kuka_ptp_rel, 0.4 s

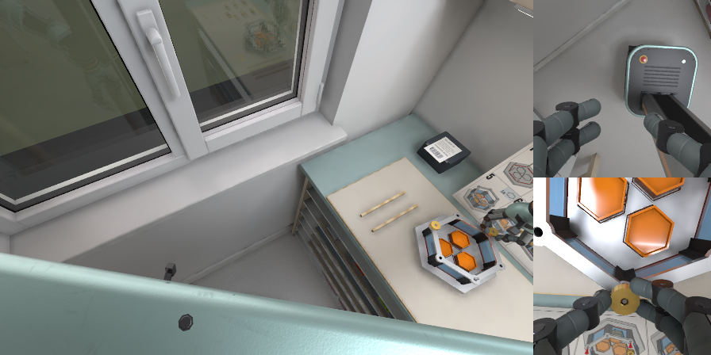R joints 30 40 38 35 -77 -75, 465 -618 101, 0 0 -100, 73 68 0, 17, tips 0 -18 145, 12 15 146, -12 19 147. L joints -55 1 136 1 -81 91, 131 240 107, 0 0 -100, 0 -100 0, 38, tips 0 28 146, 12 -27 147, -12 -27 147. Torso joints 930. Base. Camera 118 9 826, 51 8 -86, 15 -99 0

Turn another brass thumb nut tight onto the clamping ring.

R: PTP_REL {A1 -0.47, A2 0.01, A3 0.75, A4 0.31, A5 -0.31, A6 48.30}
R: GRIP(2.6)
R: SET_thumb({thumb_x 0.0, thumb_y 2.7, thumb_z -0.8})
R: SET_index({index_x 0.0, index_y -1.0, index_z 0.0})
R: SET_middle({middle_x 0.0, middle_y -1.0, middle_z 0.0})
L: PTP_REL {A1 -0.06, A2 0.02, A3 0.01, A4 0.01, A5 0.06, A6 0.02}
